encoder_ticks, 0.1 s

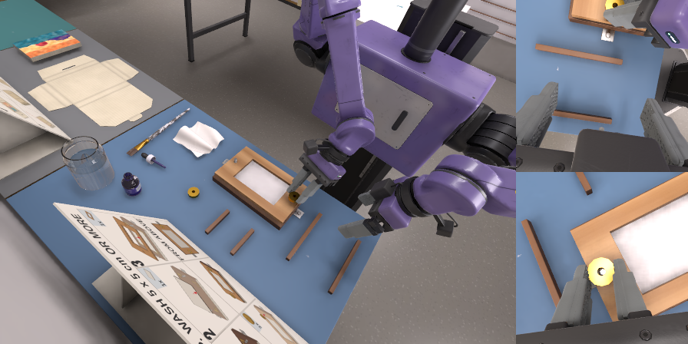R joints 150 -4 55 131 -70 -58 -31, 365 -17 842, 53 -11 -84, -20 -98 0, 27. L joints 143 61 48 136 -41 -66 -6, 360 121 913, 4 -40 -91, -100 -10 0, 94. Torso joints 629. Base. Camera 760 119 1395, -52 -35 -78, -68 72 13
3753,1997,2670,3544,1247,1391,1692,27,3672,2745,2598,3598,1577,1292,1980,94,629,0,0,2048

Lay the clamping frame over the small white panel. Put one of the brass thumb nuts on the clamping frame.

3747,1986,2664,3543,1232,1400,1705,0,3672,2745,2598,3598,1578,1292,1980,94,629,0,0,2048
